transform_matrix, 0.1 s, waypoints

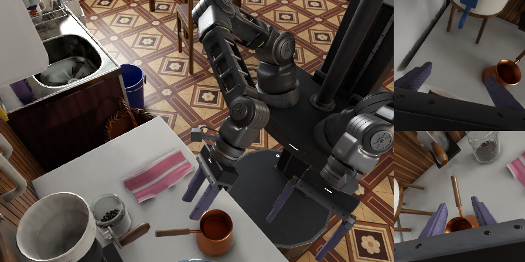R 616 79 1016, 63 7 -77, -28 -91 -32, 50. L 479 275 1036, 63 11 -77, 19 -98 1, 110. Camera 785 322 1659, -38 -51 -77, -80 60 0
right matrix: 0.722 -0.280 0.633 0.616 -0.417 -0.906 0.075 0.079 0.553 -0.318 -0.770 1.016; gripper: 0.050
left matrix: 0.754 0.187 0.629 0.479 0.150 -0.982 0.112 0.275 0.639 0.010 -0.769 1.036; gripper: 0.110

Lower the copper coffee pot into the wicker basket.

right matrix: 0.710 -0.307 0.634 0.617 -0.447 -0.892 0.069 0.089 0.544 -0.332 -0.771 1.012
left matrix: 0.753 0.238 0.614 0.480 0.185 -0.971 0.150 0.307 0.632 0.001 -0.775 1.039
